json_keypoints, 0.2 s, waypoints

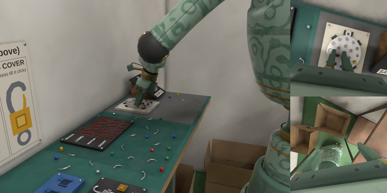R 479 -268 153, 0 0 -100, 0 -100 0, 110. L 419 442 30, 22 30 -93, 81 -59 0, 18. Base. Camera -585 639 392, 93 -21 -31, -22 -97 -1
{"right": {"points": [478.9, -267.6, 273.2, 478.9, -202.6, 153.2, 478.9, -332.6, 153.2]}, "left": {"points": [392.3, 405.6, 141.0, 434.5, 431.0, 29.9, 403.5, 453.3, 29.8]}, "base": [0.0, 0.0, 0.000]}

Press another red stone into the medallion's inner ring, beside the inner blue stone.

{"right": {"points": [479.0, -267.4, 273.1, 479.0, -202.4, 153.1, 479.0, -332.4, 153.1]}, "left": {"points": [391.6, 406.3, 146.7, 435.8, 429.9, 35.5, 400.9, 455.1, 35.3]}, "base": [-0.2, 0.0, 0.001]}
